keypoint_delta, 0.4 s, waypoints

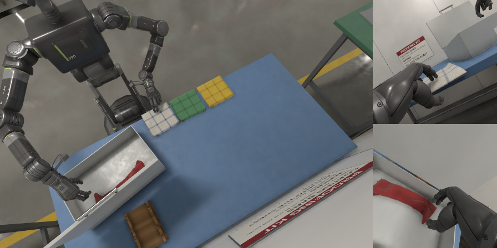R -539 987 95, 10 99 9, 65 0 -76, 48, tips 15 16 124, 23 78 125, 6 78 125, -10 40 66, -21 39 59. L -271 1167 587, 19 70 -69, -35 70 62, 50, tips 15 -14 124, 24 -79 125, 7 -79 125, -9 -40 66, -21 -39 60. Base. Camera 2019, -6 92 38, 100 6 0

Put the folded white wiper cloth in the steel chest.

R500499501498500503504500496t500501500i500500500m500500500r500500499l501500500 L502501497501497496498503502t500499500i500501500m500500500r500500500l501500500 B500500500
